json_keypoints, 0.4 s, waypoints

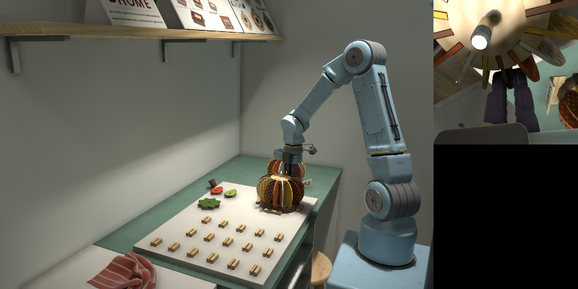R 396 -182 117, 0 0 -100, 93 -37 0, 8. Base. Camera 47 1084 581, 45 -86 -26, -89 -46 0
{"arm": {"points": [395.8, -182.3, 237.0, 382.5, -176.8, 117.1, 408.5, -187.2, 117.0]}, "base": [0.0, 0.0, 0.000]}

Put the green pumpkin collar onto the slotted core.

{"arm": {"points": [404.6, -178.3, 287.0, 390.9, -172.0, 167.1, 417.9, -182.8, 167.0]}, "base": [0.0, 0.6, 0.000]}
